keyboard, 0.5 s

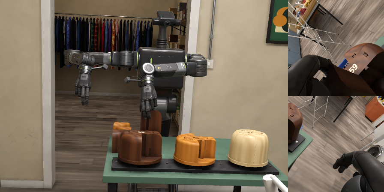R -279 361 1591, 0 100 0, 5 0 -100, 70, tips 15 4 125, 24 89 126, 7 89 125, -9 40 66, -22 39 60. L 39 387 1471, 20 98 -2, 9 0 100, 46, tips 15 -15 125, 24 -78 125, 6 -75 125, -10 -43 56, -22 -42 51. Base. Camera 623, 1 20 98, 100 -5 0

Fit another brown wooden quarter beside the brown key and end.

L> f19 w1 x15
